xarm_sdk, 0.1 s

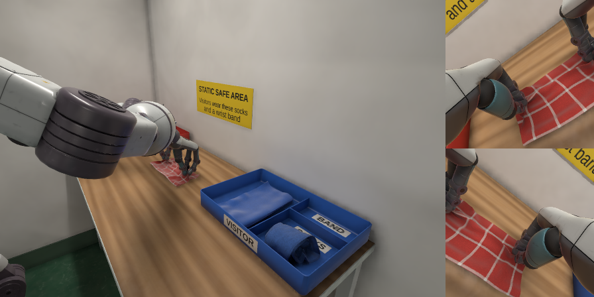R 706 -83 37, 0 0 -100, 99 12 0, 0, tips 19 50 154, 31 62 155, 7 63 153. L 697 105 38, 0 0 -100, -100 6 0, 0, tips 20 -54 153, 31 -63 155, 6 -58 153. Base. Camera 294 -886 477, 56 75 -36, 80 -59 1
right.set_servo_cartesian([705.8, -82.9, 37.0, -180.0, -0.3, 97.0])
right.set_gripper_position(0)
right.move_thumb(18.5, 49.7, 153.6)
right.move_index(30.6, 61.6, 154.7)
right.move_middle(6.6, 63.3, 153.4)
left.set_servo_cartesian([696.8, 105.2, 38.2, 179.9, -0.2, -93.3])
left.set_gripper_position(0)
left.move_thumb(20.2, -53.6, 152.6)
left.move_index(30.9, -62.5, 154.9)
left.move_middle(5.6, -57.7, 153.0)
base.move(0.0, 0.0, 0.0)

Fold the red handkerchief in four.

right.set_servo_cartesian([694.9, -83.8, 55.0, -179.7, 0.1, 97.0])
right.move_thumb(25.4, 83.5, 139.1)
right.move_index(28.1, 40.6, 145.1)
right.move_middle(6.8, 55.6, 149.8)
left.set_servo_cartesian([687.3, 104.7, 56.2, 179.7, -0.4, -93.3])
left.set_gripper_position(3)
left.move_thumb(25.2, -83.1, 138.7)
left.move_index(27.9, -39.7, 144.0)
left.move_middle(6.6, -51.0, 149.0)
base.move(0.0, -0.2, 0.0)
